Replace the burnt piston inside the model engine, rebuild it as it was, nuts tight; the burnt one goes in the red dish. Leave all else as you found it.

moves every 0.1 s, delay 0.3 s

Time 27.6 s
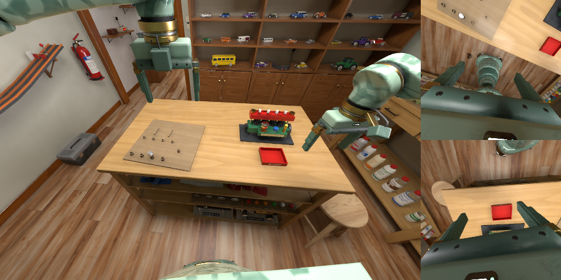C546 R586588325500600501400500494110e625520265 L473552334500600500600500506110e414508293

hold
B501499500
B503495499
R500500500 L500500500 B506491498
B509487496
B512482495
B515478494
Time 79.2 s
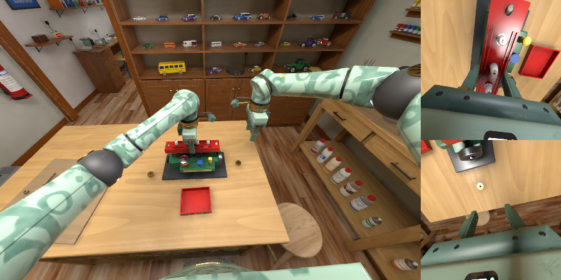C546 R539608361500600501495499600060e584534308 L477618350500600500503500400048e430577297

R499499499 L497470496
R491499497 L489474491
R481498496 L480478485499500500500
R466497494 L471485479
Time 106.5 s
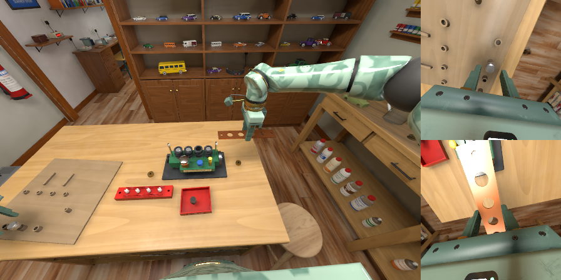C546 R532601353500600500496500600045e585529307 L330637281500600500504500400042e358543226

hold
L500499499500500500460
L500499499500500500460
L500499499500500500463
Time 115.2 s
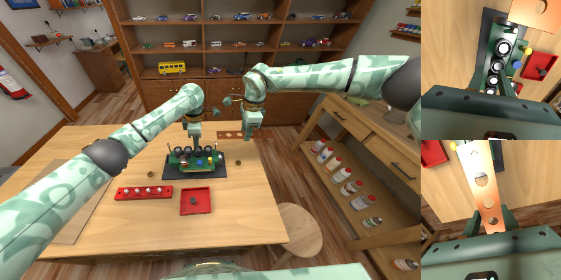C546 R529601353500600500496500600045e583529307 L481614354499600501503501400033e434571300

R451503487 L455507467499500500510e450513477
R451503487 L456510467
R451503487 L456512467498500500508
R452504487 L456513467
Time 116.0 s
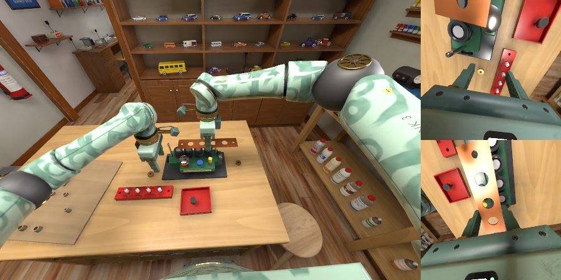C546 R491605343500600500496500600045e556532312 L445618328500600501503501400068e394578283

R487505496 L472514480
R494503498 L482512486500500501500
L489509491
L495505495
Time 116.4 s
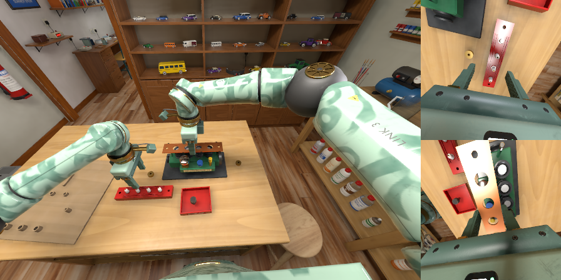C546 R479607340500600500496500600045e544535312 L428625317500600500504500400068e380581266

hold
hold
R500499500
hold
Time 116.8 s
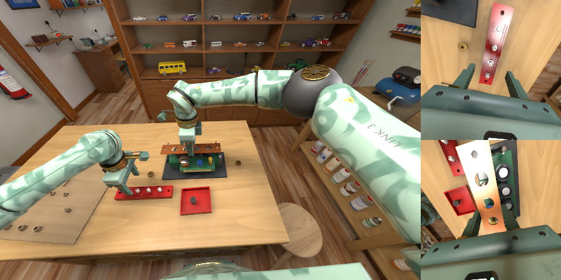C546 R477608340500600500496500600045e542536312 L424628314500600500504500400068e376581259

hold
R500500506 L502507500
R500502513 L504516500
R500503519 L508526500
R500503522 L512532500
R500502519 L509534500
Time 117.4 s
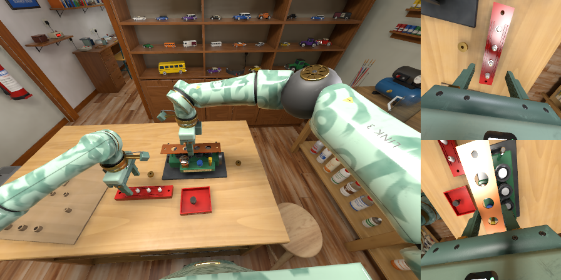C546 R477608341500600500496500600045e541536312 L424630314499600500504500400068e376582259

R500502513 L503532500
R499503506 L500524499e508514492
R500504502 L500516499
R500504500
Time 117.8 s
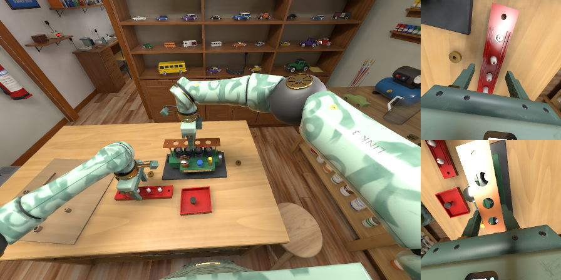C546 R477609349500600500496500600045e536539310 L428643314499600500504500400068e381590258

R500503501 L500501500
R499501500
R499501499 L500500499
R500501498500499500500
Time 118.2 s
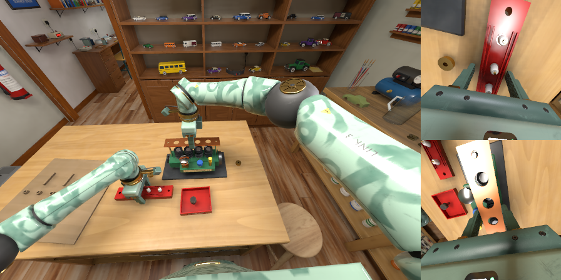C546 R477611351500600500496500600045e535541310 L428651314499600500504500400068e384594256

R501502497
R502502499
R502500501
R502501502
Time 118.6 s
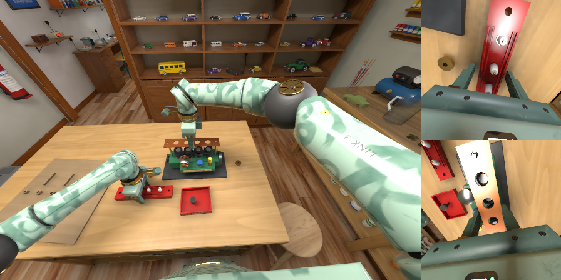C546 R477611351500600500496500600045e535541310 L428651314499600500504500400068e384594256

R502502503
R502502503
hold
hold
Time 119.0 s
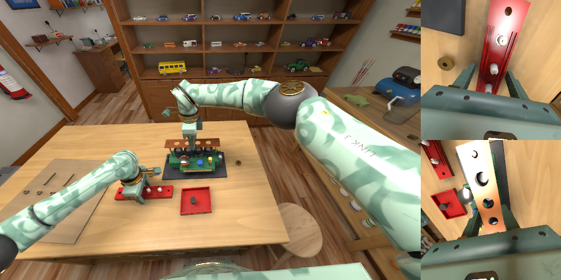C546 R477612351500600500496500600045e535542310 L428651314499600500504500400068e384594256

L500500500500500500460
L500500500500500500460
L501500500500500500460
L501500501500500500490
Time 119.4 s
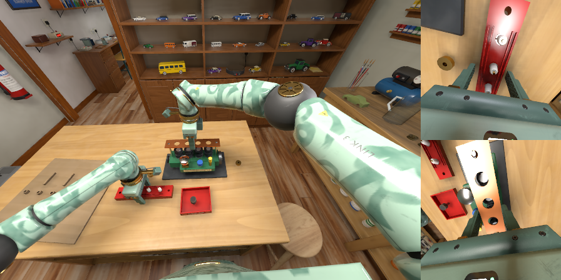C546 R477612352499600499496501600045e535542310 L428651314500600500504500400063e384594256

L501500501500500500490
L501500501500500500490
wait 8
L500500501
hold
hold
R501503502 L501500501
R500506500
R499505499
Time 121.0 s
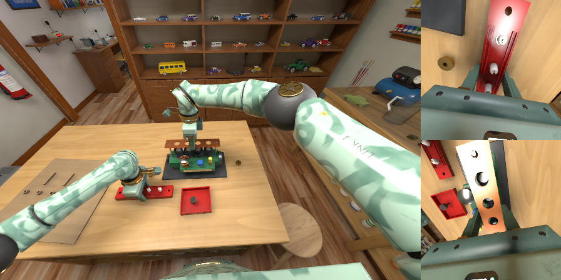C546 R477612352499600499496501600045e535542310 L428651314500600500504500400048e384594256

R499502499
R499502498 L500500500
hold
R500502500
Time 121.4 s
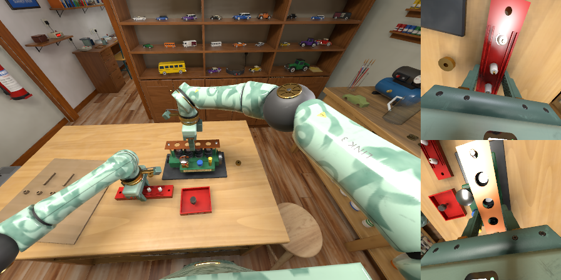C546 R477614351500600500496500600045e534543310 L428651314500600500504500400048e384594256

hold
R500500500
hold
hold
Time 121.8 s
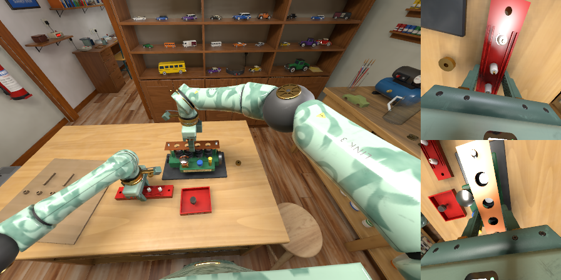C546 R477615351500600500496500600045e534543310 L428651314500600500504500400048e384594256

R500504500
R500508500
R500509499
R500509499
R500507500
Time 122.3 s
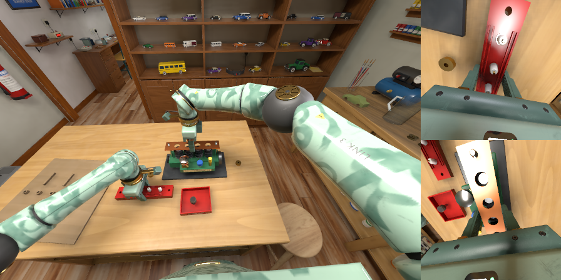C546 R477616351500600500496500600045e534544310 L428651314500600500504500400048e384594256

R500504500
hold
hold
R500500499500500500517
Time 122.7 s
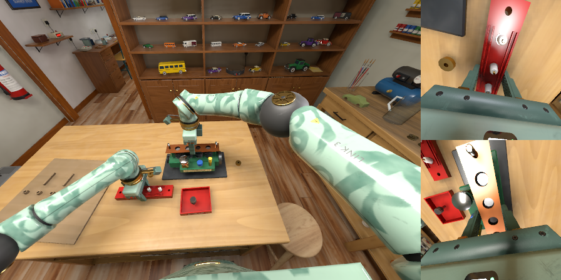C546 R477620351500600500496500600045e533547310 L428651314500600500504500400048e384594256

hold
R501500500
hold
hold
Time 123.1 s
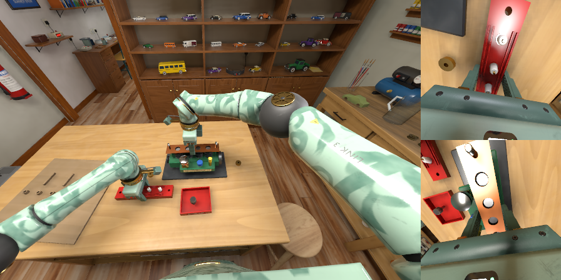C546 R477620351500600500495500600060e533547310 L428651314500600500504500400048e384594256

hold
R500492500 L500495500
R501484500500501500500 L500489500
R507478500500504500500 L501480500
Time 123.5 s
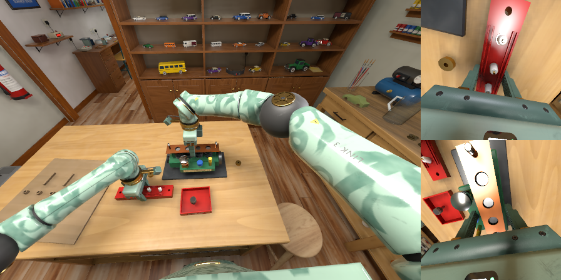C546 R477620351500600500495500600062e534547310 L428651314500600500504500400048e384594256

R515477499500507500497 L501473500
R526483499500511500500 L502465501
R534490500500515500496 L504459503
R537496500500517500500 L506456506
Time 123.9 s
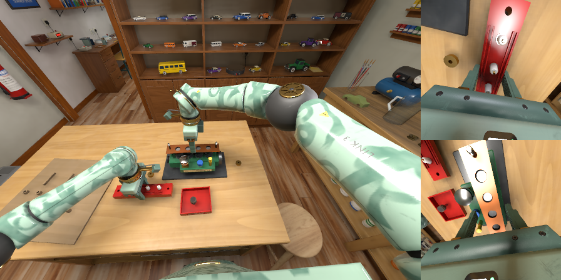C546 R479613351500600500500500600062e536543310 L428645314500600500504500400048e383592257

R537500500499517500496 L509455508
R537504500499517500500 L512456511
R538507500500517500496 L515458514
R538510500500518499500 L519461518
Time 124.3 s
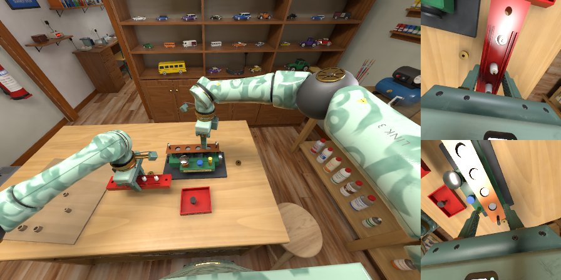C546 R493610351499600501522499597051e551537313 L430628316499600500504500400048e380584263

R537512500499517499500 L522465521e517482530
R537516500500517500500 L525470524
R537520500500517500500 L528475526
R536526500500516500500 L530480528
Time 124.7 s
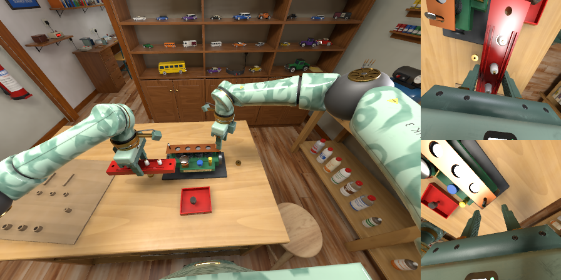C546 R510613352500600501547500588047e565537313 L437611323499600500504500400048e382574275

R531531499500514500500 L531485529
R522531499500510500500 L532490531
R513527499500506500500 L532494531e541499520
R507520500500503499500 L532498531
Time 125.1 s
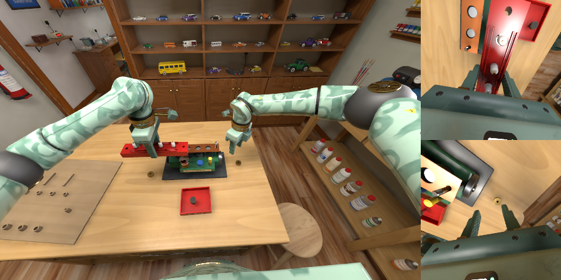C546 R525624352499600500568500574047e578542310 L449602335499600500504500400048e394567288

R503514499 L532502531
R500507499 L531504529
L529506527
L524508522
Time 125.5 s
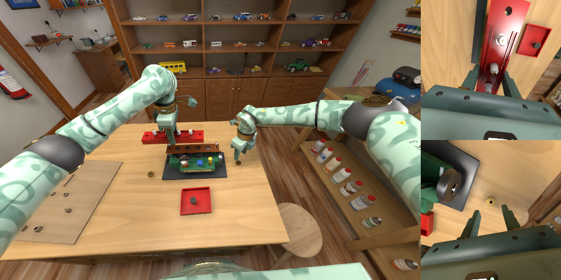C546 R530635352500600500574500568047e581549309 L463600348499600499503499400048e412565298

L518509517
L512508512
L507506507
L503503503
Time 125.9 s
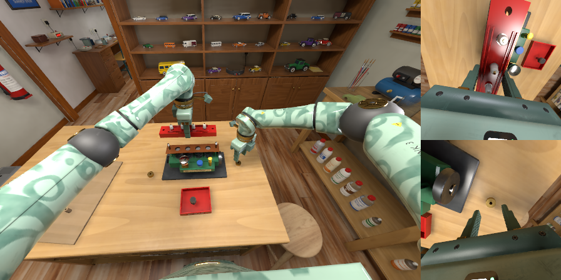C546 R530636352500600500573500568047e580550309 L475604359499600499503499400048e431564302

hold
hold
L499498499
hold
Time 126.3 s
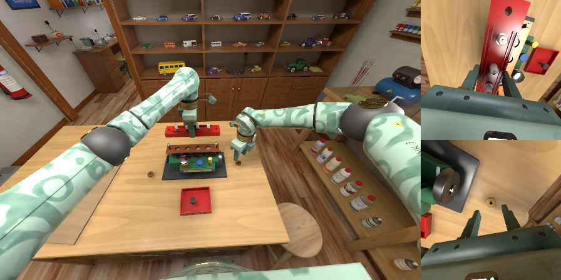C546 R530636352500600500573500568047e580550309 L478607362499600500503500400048e438563302

hold
hold
hold
L500497499
L500497498
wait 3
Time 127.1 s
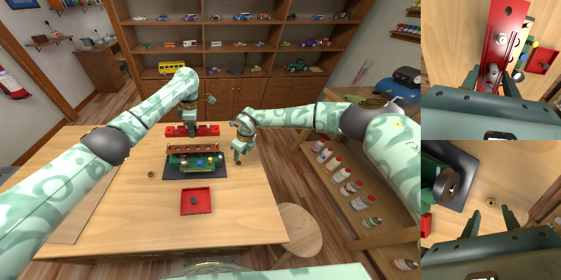C546 R530636352500600500573500568047e580550309 L477607362499600500503500400048e438563302

L500499493
L500500485
L500501479500499499500
L500501477
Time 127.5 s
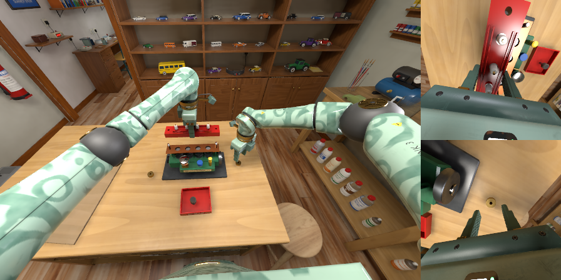C546 R530636352500600500573500568047e580550309 L477607362499600500503500400048e438564302

L500501479
L500501485
L500503492
L500503497
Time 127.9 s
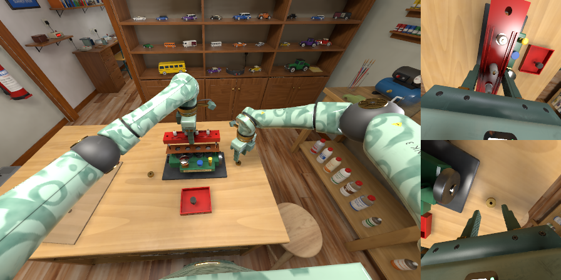C546 R530636352500600500573500568047e580550309 L477608353500600501504501400048e430568301

L501502500
L501501500
L499500499
L498499498
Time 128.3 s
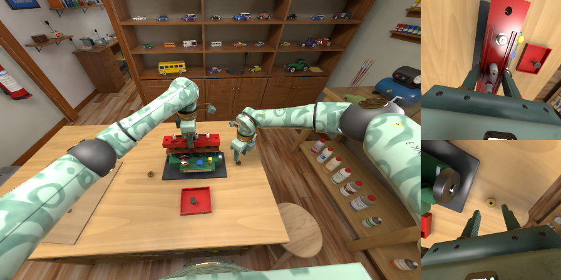C546 R530636352500600500573500568047e580550309 L477610351500600500504500400048e428571299

L500499498
L501499498500499501500
L502499499
L502499500
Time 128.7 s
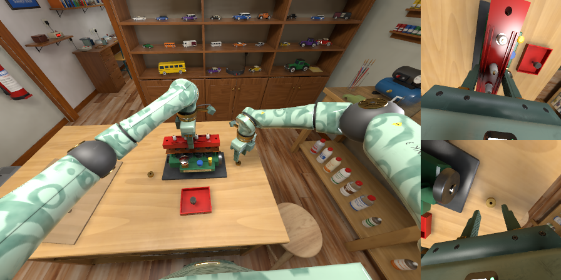C546 R530636352500600500573500568047e580550309 L477610350500600500504500400048e427571299

L502500501
L501501502
L501501502
hold
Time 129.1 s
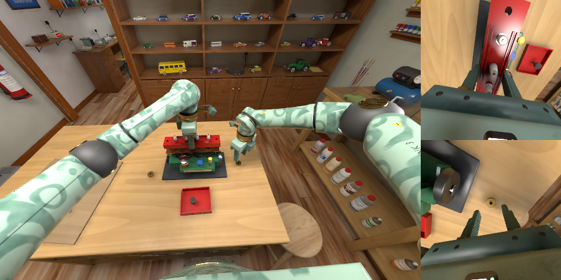C546 R530636352500600500573500568047e580550309 L478611351499600500504500400048e428571299

hold
L500501500501499500500
L499503499
L499504499e500507498
L498501499500500500500
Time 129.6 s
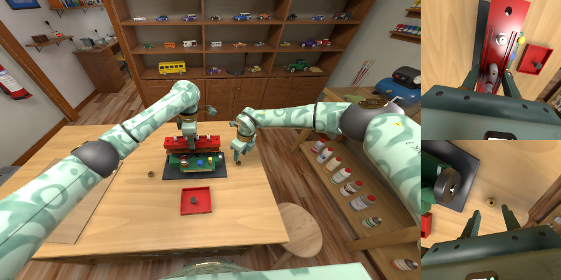C546 R530636352500600500573500568047e580550310 L478612351500600500504500400048e429571300

L498500498
L498500498
L500501499
L500500500
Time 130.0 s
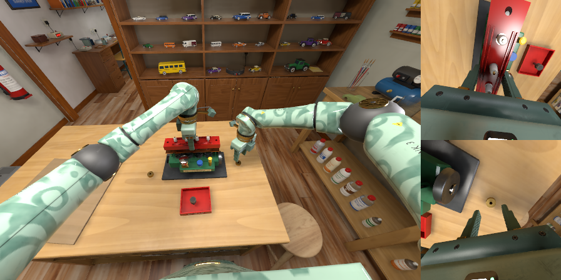C546 R530636352500600500573500568047e580550309 L477613351501600500504500400048e428574298

hold
L500498499
hold
hold
